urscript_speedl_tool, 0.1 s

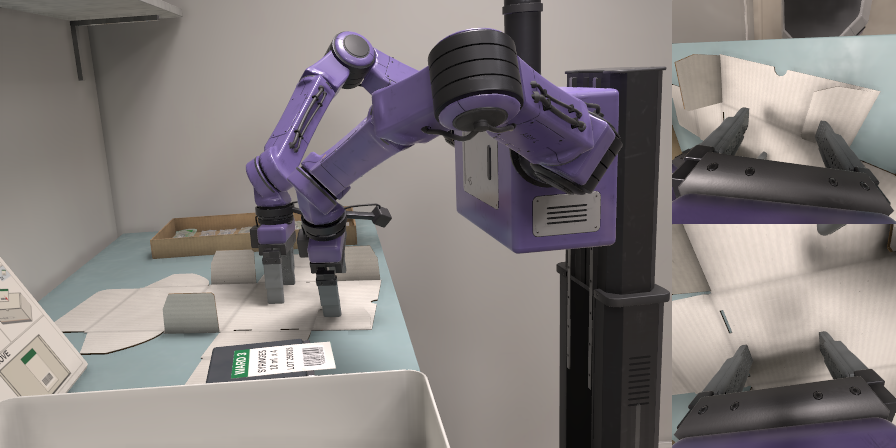R -125 376 1179, -1 100 0, -12 0 -99, 94. L -26 348 1073, 5 91 42, -11 42 -90, 93. Base. Camera 391, -2 22 98, 100 7 0

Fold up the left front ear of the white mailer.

speedl(in_tool([0.000, 0.000, 0.000, 0.00, 0.00, 0.00]), a=5) # right
rq_move(0) # right
speedl(in_tool([0.001, 0.002, -0.104, -0.39, -0.01, 0.00]), a=5) # left
rq_move(0) # left
set_base([0.000, 0.000, 0.00])
